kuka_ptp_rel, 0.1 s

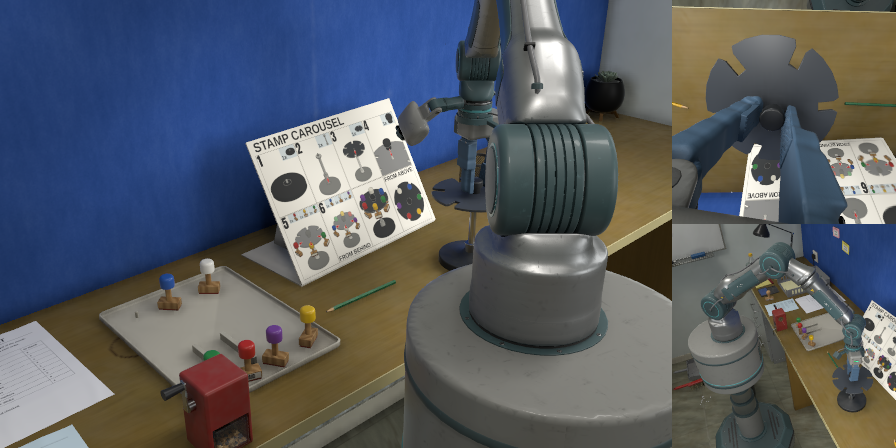R joints 38 50 87 0 45 -28, 518 -384 173, -1 2 -100, 18 98 1, 27. Torso joints 260. Base. Camera -465 636 755, 74 -52 -43, -58 -81 -1

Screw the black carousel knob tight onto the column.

PTP_REL {A1 -0.12, A2 0.50, A3 -1.06, A4 -0.30, A5 0.89, A6 12.17}
GRIP(0.7)
